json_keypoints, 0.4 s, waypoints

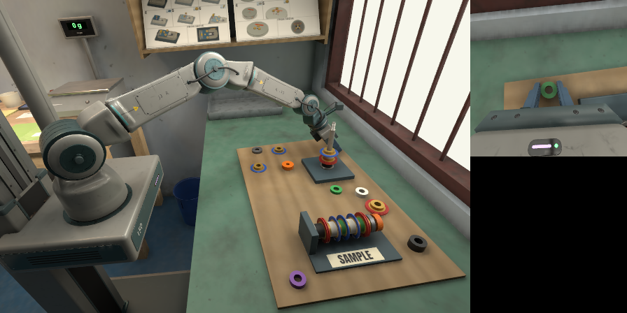R 812 290 25, 60 1 -80, 2 -100 0, 32. Base. Camera 414 -494 521, 1 84 -54, 100 -6 -7
{"arm": {"points": [740.2, 288.2, 121.1, 811.7, 316.0, 25.2, 812.6, 263.6, 25.0]}, "base": [0.0, 0.0, 0.000]}

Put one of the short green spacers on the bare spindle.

{"arm": {"points": [737.6, 284.3, 157.0, 809.7, 298.0, 61.5, 810.4, 276.5, 61.3]}, "base": [0.0, 0.0, -0.001]}
